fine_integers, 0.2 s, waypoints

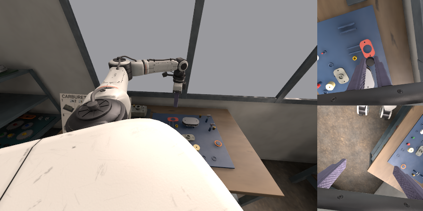R 441 5 423, 0 0 -100, 0 100 0, 128. L 404 578 154, 0 0 -100, 54 84 0, 22. Base. Head 70 38. Camera 100 81 586, 27 74 -62, 94 -34 0
44087,481,42297,-5,-31405,-22,12800,40423,57838,15399,8757,30135,11,2168,0,0,0,12200,6623

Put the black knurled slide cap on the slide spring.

44076,471,42303,-4,-31417,-11,12800,36202,61133,16036,6305,30780,30,46,4,-5,0,12186,6625
